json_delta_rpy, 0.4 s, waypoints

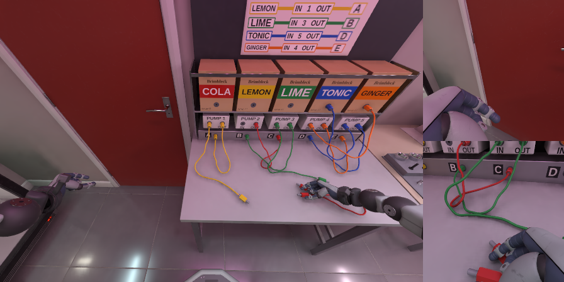R 438 -399 25, -4 73 -68, 97 -13 -20, 20, tips 12 19 105, 12 67 106, 6 36 62, -8 34 56. L 398 412 189, 53 -37 -76, -57 -82 0, 16, tips 13 -19 104, 13 -60 105, 6 -36 63, -8 -34 55. Base. Head 0 45. Camera 127 3 646, 71 0 -70, 0 -100 0

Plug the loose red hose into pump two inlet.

{"right": {"position": {"x": -1.6, "y": -12.0, "z": 20.4}, "rotation": {"roll": 0.1, "pitch": 1.3, "yaw": -0.1}, "grip": 0.31, "thumb": {"thumb_x": 0.1, "thumb_y": -0.1, "thumb_z": 0.0}, "index": {"index_x": -2.7, "index_y": 6.7, "index_z": -1.1}, "middle": {"middle_x": 0.0, "middle_y": 0.2, "middle_z": -0.5}, "ring": {"ring_x": -0.2, "ring_y": 0.0, "ring_z": -0.5}}, "left": {"position": {"x": 4.5, "y": -2.8, "z": -0.3}, "rotation": {"roll": 0.1, "pitch": 0.3, "yaw": 0.0}, "thumb": {"thumb_x": -0.1, "thumb_y": -0.1, "thumb_z": 0.0}, "index": {"index_x": 0.0, "index_y": 0.5, "index_z": 0.0}, "middle": {"middle_x": 0.0, "middle_y": -0.7, "middle_z": -0.6}, "ring": {"ring_x": 0.0, "ring_y": 0.1, "ring_z": 1.3}}, "base": {"forward": 0.2, "left": -0.1, "turn_left": 0.0}}
